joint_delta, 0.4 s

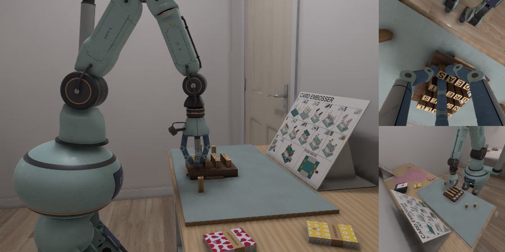R joints 9 18 134 6 21 -103, 319 -48 70, -1 2 -100, 2 100 2, 16, tips 0 -15 147, 14 8 147, -14 8 147. Torso joints 269. Base. Camera 189 -1007 364, 11 98 -18, 99 -12 -3

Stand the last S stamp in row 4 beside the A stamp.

R497458494487548517505t500498500i500501500m499501499 B500500500
